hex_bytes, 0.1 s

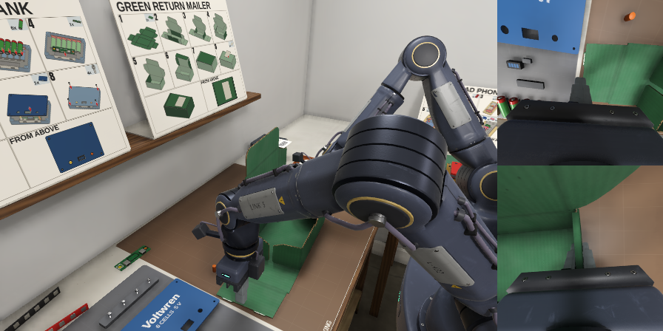R 138 569 853, -46 86 23, 45 0 89, 9. L -13 553 497, 0 100 0, 46 0 89, 0. Base. Camera 593, 0 45 89, 100 0 0

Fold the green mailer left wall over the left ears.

800800800800800800ED27FF7E28677FD8027E3FFF800800800
